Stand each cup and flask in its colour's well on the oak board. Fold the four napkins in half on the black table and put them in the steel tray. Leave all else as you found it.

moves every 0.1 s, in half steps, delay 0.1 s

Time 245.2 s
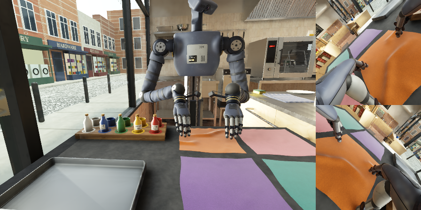C514 R532577435500599489502489401096t516491623i521606624m504606625r487607621l473603603e480549525 L580577426496599490535511593096t515514622i521395625m504394625r487393622l472396602e640552514

Rt500499499 Lt499498500
hold
Rt502499500
Rt499500500
Rt502500500 Lt500497501
R500496500t499501500 L500496497
R500488500t503502501i500499501m500499500r500499500l499501500 L500490497t500496501
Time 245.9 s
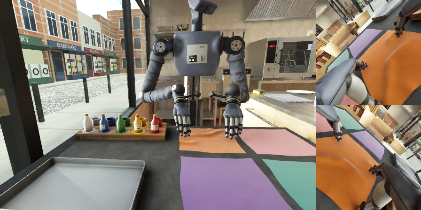C514 R532577435500599489502489401096t515492622i521606624m504606625r487607621l473603603e480549525 L580577426496599490535511593096t515513622i521395625m504394625r487393622l472396602e640552514

R501484496t498501501 L500486497t500497501
R499486492500500500500t499500502i500496502m500496500r500496500l500498501 L500484497t500497501i500503501m500504500r500504500l500503502
R497490485503498500500t496500501 L497488490501500498500t500499501
R497494478504498501500t500502501i500497501m500498500l501500500 L496494482504498498500t500496501r500501500l500501501
R496500473504498501500i500498500m500496500r500496500l500499500 L496498476505496497500i500503500m500505500r500504500l500503502
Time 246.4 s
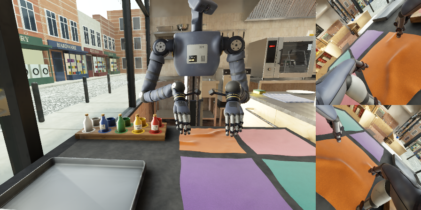C514 R532573433500599490503490401094t513493624i521601626m504603625r487603621l472602604e481549521 L580573424497599490535510593096t515509624i521398626m504397625r488397622l472398604e638552510

R497500472506496499500t502504500m500495500r500495500l500497502 L496500476507496498500t500494500i500505500m500506500l500504502
R496500473507496501500t501504500m500495500r500495500l500495503 L496500476507496498500t500496500i500506499m500506500r500504500l500504502
R496500473504498501500t500503500i500500499m500495500r500495500l500495503 L496500476505498497500t500496500i500504498m500506500r500504500
R497502475504498501500t500504500i500497498m500495500r500495500l500497501 L496504482504498498500i500497498m500501500r500505500l500503501
R496504479506498499500t500502500i500506498m500499500r500499500l500499501e497492475 L497508488503498500500t500487500i500497500m500505500r500506500l500503501
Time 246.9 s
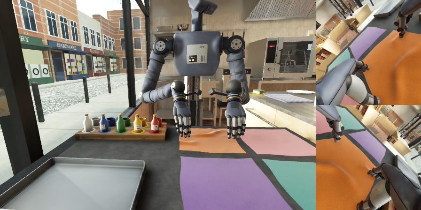C514 R531574425500600495505495400081t515498625i521594628m504596625r487595621l472596606e481548513 L579574418499600496533504594079t515501625i521408626m504406625r488403622l472403606e634552503

R498508486t500511501i500503499m500498500r500499500l500499500 L499512492t500498500i500501500m500501500l500502501
R499514494t500501500i500501499r500499500l500498501 L500512497t500490500i500510500m500504500
R500512500 L500512500t500505499i500502499m500499500l500501501
R500510500 L500508500t500504500
R500508500t500499500i500501500 L500506500m500499500
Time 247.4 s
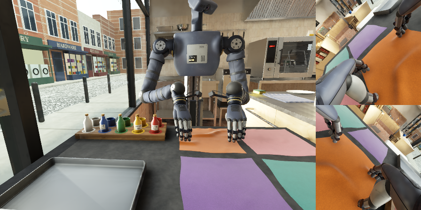C514 R530576423500600497506497400077t515502625i521595626m504593625r487593621l472594607e481547512 L579577416499600497532503595071t515495624i521410625m504408625r488407622l472406608e633552502

R500506500t500512500i500495501m500496500 L500506500i500499500
R500506500t500500499i500499500m500499500r500498500l500499501 L500506500
R500510500t501511500i500495500m500497500r500496500l500497501 L502508501
Rt501521499i500490500m500494499r500495500l500495502 L500508500501500498500
Rt501498500i500500499m500502500r500502500l500502499
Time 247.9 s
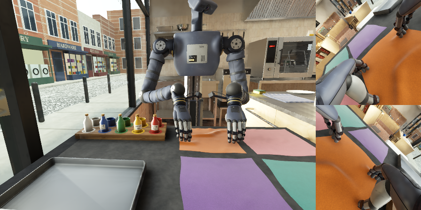C514 R530577423500600497506497400072t514503624i521591626m504590625r487590621l473590609e481547512 L579577416499600497532503595075t515498625i521408625m504407625r488407622l472408608e633552502

Lt500502499
Rt501495500
Rt501497500
L502506501
hold
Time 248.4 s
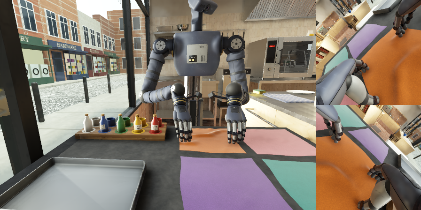C514 R530577423500600498506498400076t514501624i521592625m504592625r487593621l473590609e481547511 L579578416500600498532502595076t515499624i521408625m504407625r488407622l472408608e633552502

R500500500500500500500t502498500 L500500500500500500500
hold
Lt500501500
Rt500501500 Lt500500501
Rt499502500
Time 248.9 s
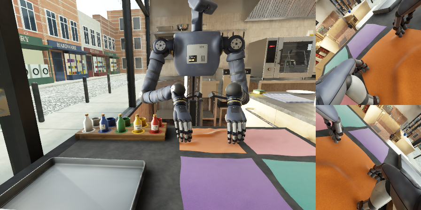C514 R530577423500600498506498400078t516500624i521592625m504592625r487593621l473590609e481547511 L579578416500600498532502595077t515499624i521408625m504407625r488407622l472408608e633552502

Rt499506500i500493500m500495500r500495500l499496500 Lt500493500i500506500m500505500r500504500l500505501
Rt499506500l499496500 Lt500496500
Rt500506500i500493500m500495500r500495500l499497500 Lt500496500i500506500m500505500r500504500l500505500
Rt500506500i500494500m500495500r500495500l499501499 Lt500495500i500506500m500505500r500504500l500500499
Rt500506500i500494500m500495500r500495500l499503498 Li500506500m500505500r500504500l499498499
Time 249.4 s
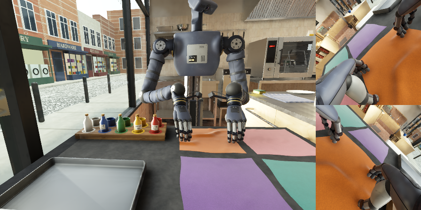C514 R530577423500600498506498400065t515505624i521584625m504587625r487587621l473583611e481547511 L579578416500600498532502595067t515496624i521414625m504413625r488412622l473417611e633552502

Rt500506500i500494500m500495500r500495500l499506498 Lt500495500i500505500m500505500r500505500l499497498
Rt500506500i500495500m500495500r500495500l499508498 Lt500495500i500505500m500505500r500505500l499497498
Rt500506500i500496500m500495500r500495500 Lt500494500i500505500m500505500r500505500l499496498
Rt500505500i501496500m500495500r500495500 Li500505500m500505500r500505500l499492498
Rt500505500i501496500m500495500r500495500 Lt500494500i500504500m500505500r500505500
